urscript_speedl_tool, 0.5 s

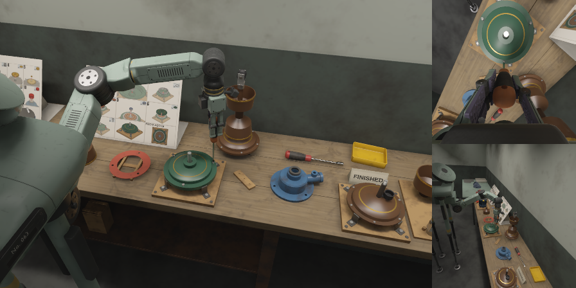R -3 709 913, 0 100 0, -37 0 93, 31. Base. Camera 934, 0 65 76, 100 -1 0

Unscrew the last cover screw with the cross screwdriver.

speedl(in_tool([0.005, 0.001, 0.002, 0.00, 0.00, -2.09]), a=5)
rq_move(210)
set_base([0.000, 0.000, 0.000])
